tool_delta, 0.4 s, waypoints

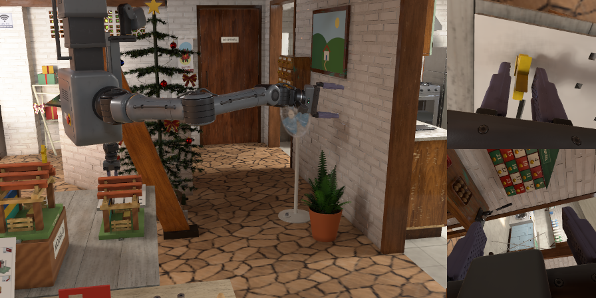R 405 241 1605, 100 10 -3, 9 -99 -11, 94. L -656 828 2509, 0 100 0, 99 0 16, 28. Base. Camera 1692, 0 25 97, 100 1 0

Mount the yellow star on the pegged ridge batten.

R500500500 L500500505500500500472 B500500500
